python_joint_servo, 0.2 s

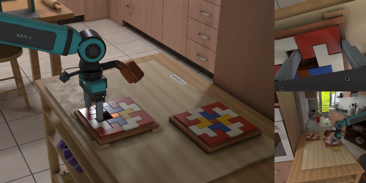R joints -9 3 106 0 71 -11, 665 100 41, 0 0 -100, -34 94 0, 82. Camera 639 -1027 704, 13 87 -47, 99 -15 0
arm.servo_j([-0.164, 0.052, 1.847, -0.002, 1.240, -0.184])
arm.gripper.move(0.082)

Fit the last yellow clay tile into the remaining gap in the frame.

arm.servo_j([-0.165, 0.049, 1.835, -0.002, 1.256, -0.183])
